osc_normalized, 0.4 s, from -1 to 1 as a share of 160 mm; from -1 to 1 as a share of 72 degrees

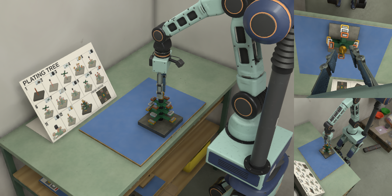R 425 -1 195, 0 0 -100, -39 92 0, 39. Base. Camera -315 1052 1156, 48 -62 -61, -79 -61 0

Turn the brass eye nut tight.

[-0.006, -0.002, 0.000, 0.000, 0.000, 0.612, 0.43, 0.000, 0.000, 0.000]
